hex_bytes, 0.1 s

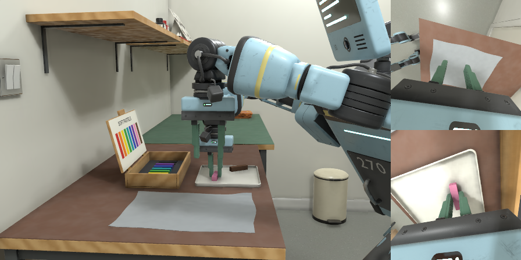R 60 329 1154, 0 100 0, -98 0 19, 15. L 26 177 784, -1 100 0, -99 -1 11, 40. Base. Camera 1152, 0 16 99, 100 2 0

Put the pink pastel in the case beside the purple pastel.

8027FF7A9800800800E35800800800800800800A1D800800800
